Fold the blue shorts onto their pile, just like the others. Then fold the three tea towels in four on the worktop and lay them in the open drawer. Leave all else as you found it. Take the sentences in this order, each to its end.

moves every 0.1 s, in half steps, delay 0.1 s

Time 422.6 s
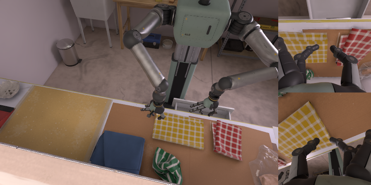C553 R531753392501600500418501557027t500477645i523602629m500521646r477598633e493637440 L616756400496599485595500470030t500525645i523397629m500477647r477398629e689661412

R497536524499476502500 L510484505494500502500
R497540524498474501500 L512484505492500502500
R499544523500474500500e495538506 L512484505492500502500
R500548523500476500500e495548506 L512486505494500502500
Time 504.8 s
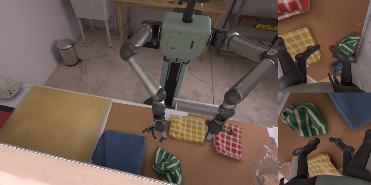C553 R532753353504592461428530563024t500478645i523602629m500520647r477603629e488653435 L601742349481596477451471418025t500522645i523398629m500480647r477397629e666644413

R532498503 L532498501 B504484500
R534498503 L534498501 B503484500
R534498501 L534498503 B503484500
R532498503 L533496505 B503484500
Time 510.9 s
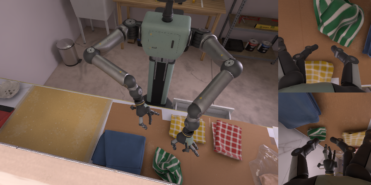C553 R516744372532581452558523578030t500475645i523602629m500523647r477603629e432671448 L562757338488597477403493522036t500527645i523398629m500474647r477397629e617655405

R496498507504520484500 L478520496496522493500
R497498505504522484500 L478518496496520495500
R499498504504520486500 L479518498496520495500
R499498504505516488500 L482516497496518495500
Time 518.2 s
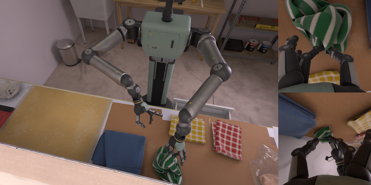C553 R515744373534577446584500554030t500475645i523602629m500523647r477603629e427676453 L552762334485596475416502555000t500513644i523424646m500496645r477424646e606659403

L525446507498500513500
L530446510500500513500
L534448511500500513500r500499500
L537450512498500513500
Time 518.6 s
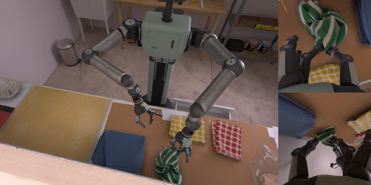C553 R515744373534577446584500554030t500475645i523602629m500523647r477603629e427676453 L559749335475593473417494555000t500513644i523423646m500496645r477423645e623651407

L539454512498500513500
L541458511500500513500
L532466509500500508500
L521478508500500506500
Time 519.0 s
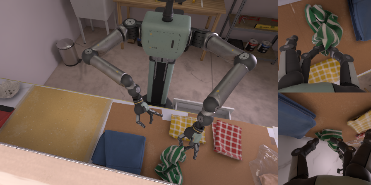C553 R515744373534577446584500554030t500475645i523602629m500523647r477603629e427676453 L566741337468590472417488555000t500513644i523423646m500496645r477422645e634649411

L510490505
hold
hold
hold
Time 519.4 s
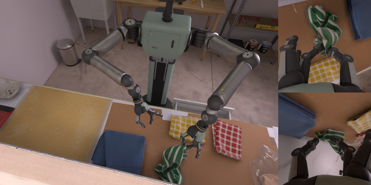C553 R515744373534577446584500554030t500475645i523602629m500523647r477603629e427676453 L568739337466590472418486555000t500513644i523423646m500496645r477422645e639648413

hold
hold
hold
hold
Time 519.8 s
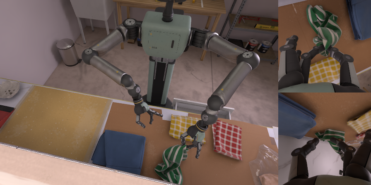C553 R515744373534577446584500554030t500475645i523602629m500523647r477603629e428676453 L568739337466590472418486555000t500513644i523423646m500496645r477422645e639648413

hold
hold
hold
hold
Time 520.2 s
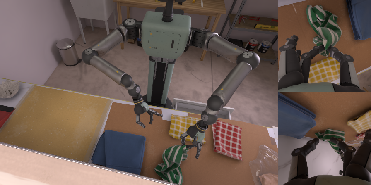C553 R515744373534577446584500554030t500475645i523602629m500523647r477603629e428676453 L568739337466590472418486555000t500513644i523423646m500496645r477422645e639648413

hold
hold
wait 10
R501500504 L495496504501496502500
R502500508500502500500 L489494505501494502500
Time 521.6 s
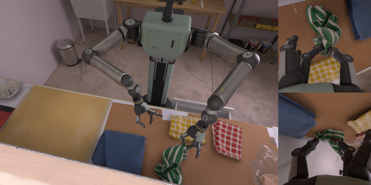C553 R515744373534577446584500554030t500475645i523602629m500523647r477603629e428677453 L568739337466590472417486554000t500513644i523423646m500496645r477422645e639648413

R505502511498506501500 L483492507503492503500
R505504511498508499500 L478490509504488505500
R506504515498508499500 L472488510504484505500
R508504519498508499500 L468488511506482507500
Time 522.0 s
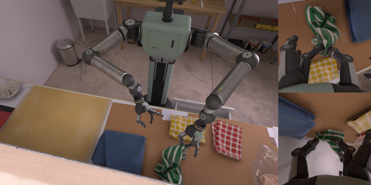C553 R516745375533576444586500550030t500475645i523602629m500523647r477603629e428677453 L565738338465589471414483549000t500513644i523423646m500496645r477422645e638648413

R509506518498510499500 L466488512507482508500
R509508518498510501500 L468490511506482507500
R511508518498510501500 L470488511504482507500
R509506518498512499500 L472490512505482509500
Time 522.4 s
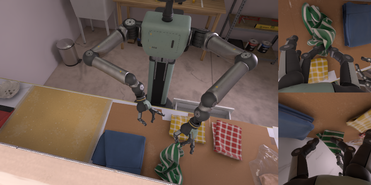C553 R518747378529575441590500544030t500475645i523602629m500523647r477603629e429679452 L557736340465589471410476535000t500513644i523423646m500496645r477422645e635648412

R509506518498512499500 L472490512507482508500
R509506518498510499500 L474492512506482507500
R509506518498510499500 L475492514509482508500
R509506518498510501500e516500485 L475494514511484509500
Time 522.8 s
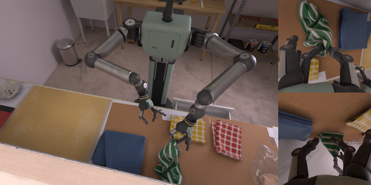C553 R520748381525574437593500537030t500475645i523602629m500523647r477603629e431681451 L552734342464588470407469521000t500513644i523423646m500496645r477422645e634649411

R509506518498510501500e516502485 L477494515512486511500
R511506518498510499500 L480492516512486511500
R510506520498512499500 L482492518511486509500
R510506520498512501500 L481494520511486509500
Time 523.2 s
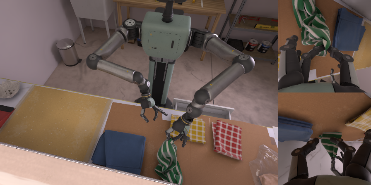C553 R522750385519573434596500528030t500475645i523602629m500523647r477603629e435683447 L546733345460588473409460506000t500513644i523423646m500496645r477422645e633651410

R509506518498510501500 L483496522512486511500
R509506516498510499500 L485496521512486511500
R509504516498508499500 L487496519511488509500
R508504512498508501500 L488496516508490506500
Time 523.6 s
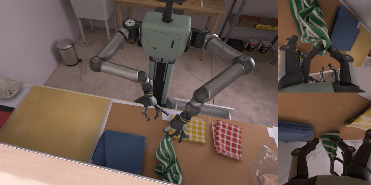C553 R524752388515572432598500521030t500475645i523602629m500523647r477603629e439685445 L543732349456587476412454494000t500513644i523423646m500496645r477422645e634653410

R505502511 L491496513506494505500
R502500508500504500500 L495498510505496503500
hold
L497498505501498502500
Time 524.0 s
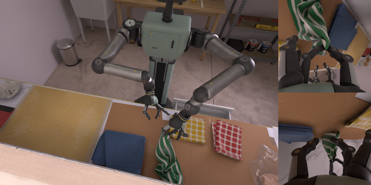C553 R526753390512571431599500517030t500475645i523602629m500523647r477603629e442687443 L541732351454586479414451486000t500513644i523423646m500496645r477422645e634653410

hold
hold
hold
hold
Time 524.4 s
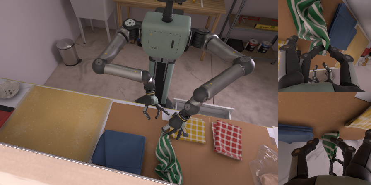C553 R525753390512571431599500517030t500475645i523602629m500523647r477603629e442687443 L541732352454586478414450485000t500513644i523423646m500496645r477422645e634654410

hold
hold
hold
hold
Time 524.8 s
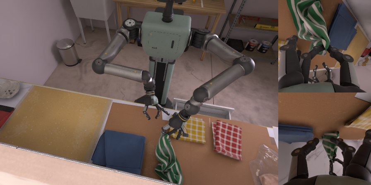C553 R525753390512571431599500517030t500475645i523602629m500523647r477603629e442687443 L541732352454586478414450485000t500513644i523423646m500496645r477422645e635654410

R507500502496502499500
R515504500494506500500
R524506495492510500500
R531508493490514501500e561520472
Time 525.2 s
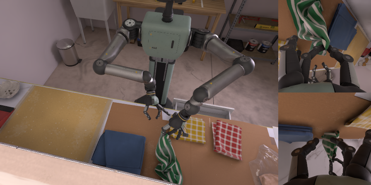C553 R527754390510569428599500514030t500475645i523602629m500523647r477603629e447690441 L540732352454586478414450485000t500513644i523423646m500496645r477422645e634654410

R533508490489516499500
R533508490487516500500
R533508492487516500500e577528479
R531508493489514499500e597454461
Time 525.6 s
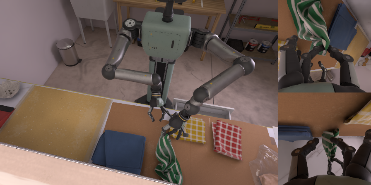C553 R534756387502564423600501503030t500475645i523602629m500523647r477603629e459695437 L541732352454586478414450485000t500513644i523423646m500496645r477422645e634654410

R524506489489516497500e607406452
R516504485490518495500e601412468
R516506485491518492500e585444483
R514506483491516490500e572464496
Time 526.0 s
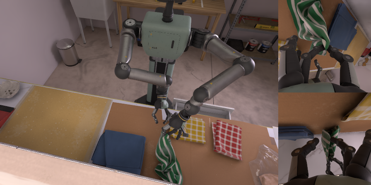C553 R539758384494557418600498492030t500475645i523602629m500523647r477603629e481682429 L541732352454586478414450485000t500513644i523423646m500496645r477422645e634654410

R511504482491516490500e558482500
R509502483491514492500e551488502
R507502488494512493500e537496504
R504502493494508495500e526498503
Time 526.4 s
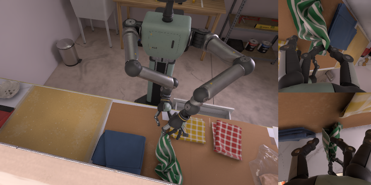C553 R542759379488551415597490480030t500475645i523602629m500523647r477603629e497676429 L541732352454586478414450485000t500513644i523423646m500496645r477422645e634654410

hold
hold
hold
hold
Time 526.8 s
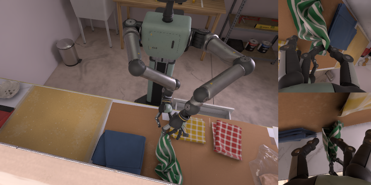C553 R543759378486550414597488477030t500475645i523602629m500523647r477603629e498676429 L541732352454586478414450485000t500513644i523423646m500496645r477422645e634654410

hold
hold
hold
hold
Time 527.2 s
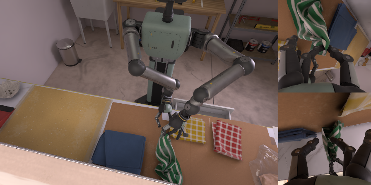C553 R543759378486550414597488477030t500475645i523602629m500523647r477603629e498676429 L541732352454586478414450485000t500513644i523423646m500496645r477422645e634654410

R497500497500502500500
R497502488
R495504483
R492506479
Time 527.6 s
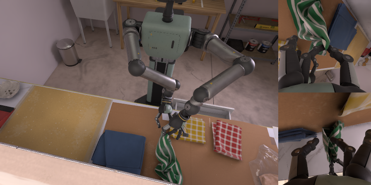C553 R543760376485550415596488477030t500475645i523602629m500523647r477603629e498676429 L541732352454586478414450485000t500513644i523423646m500496645r477422645e634654410

R491506478
R492506479e480502497
R492504481e477508499
R494502487e481508499
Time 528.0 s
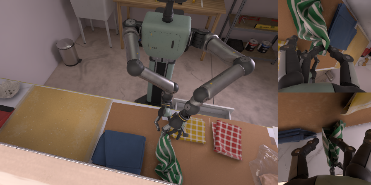C553 R541761371485550415596488477030t500475645i523602629m500523647r477603629e496676429 L541732352454586478414450485000t500513644i523423646m500496645r477422645e634654410

R496500495
R498498501
hold
hold
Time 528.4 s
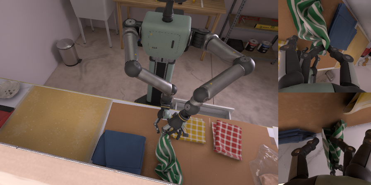C553 R541762368485550415596488477030t500475645i523602629m500523647r477603629e493678429 L541732352454586478414450485000t500513644i523423646m500496645r477422645e634654410

hold
hold
R497498503
hold
R497498503
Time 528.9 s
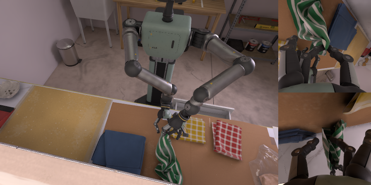C553 R541762368486550415597488477030t500475645i523602629m500523647r477603629e493677429 L541732352454586478414450485000t500513644i523423646m500496645r477422645e634654410

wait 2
R499498504
hold
Rt500503500m500497500
Rt500505500m500495500
Rm500495500
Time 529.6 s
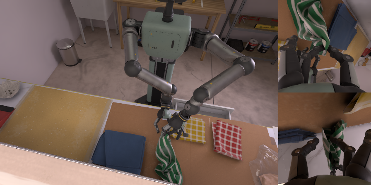C553 R540762369486550415597488477026t500477645i523602629m500521647r477603629e493678429 L541732352454586478414450485000t500513644i523423646m500496645r477422645e634654410

Rt500505500m500495500
Rt500505500m500495500
Rt500505500m500495500
Rt500505500m500495500
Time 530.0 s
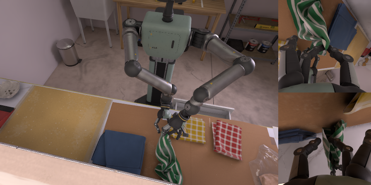C553 R540762369486550415597488477016t500482645i523602629m500516647r477603629e493678429 L541732352454586478414450485000t500513644i523423646m500496645r477422645e634654410

Rt500505500m500495500
Rt500505500m500495500
Rt500505500m500495500
Rt500505500m500495500
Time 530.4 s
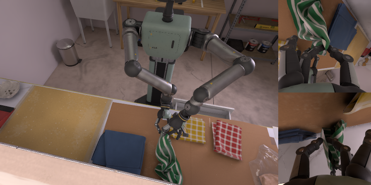C553 R540762369486550415597488477005t500487645i523602629m500510647r477603629e493678429 L541732352454586478414450485000t500513644i523423646m500496645r477422645e634654410

Rt500505500m500495500
Rt500505500m500495500
Rt500505500m500494500
Rt500506499m500492499
Rt500507497m500490495
Rt500517492i500496503m500475486r500497502
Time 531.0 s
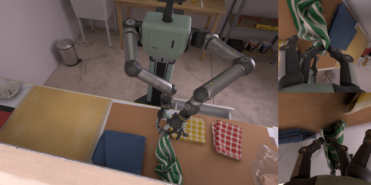C553 R540762369486550415597488477000t500490646i523602629m500507649r477603629e493678429 L541732352454586478414450485000t500513644i523423646m500496645r477422645e634654410

Rt500525486i500494505m500464476r500494505
Rt500527484i500494505m500460472r500494505
Ri500494505r500494505
Ri500494505m500460473r500494505
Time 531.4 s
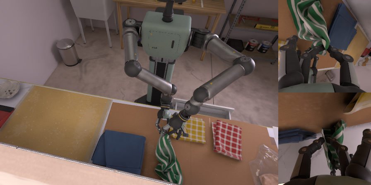C553 R540762369486550415597488477000t500491646i523597634m500507648r477597634e493678429 L541732352454586478414450485000t500513644i523423646m500496645r477422645e634654410

Ri500493505r500493505
Ri500493504r500493505
Ri500493504
Ri500493504r500496503
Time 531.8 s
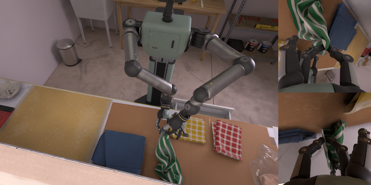C553 R540762369486550415597488477000t500491646i523588640m500507648r477590639e493678429 L541732352454586478414450485000t500513644i523423646m500496645r477422645e634654410

Ri500493504r500498501
Ri500493504r500499500
Ri500494503r500501499
hold
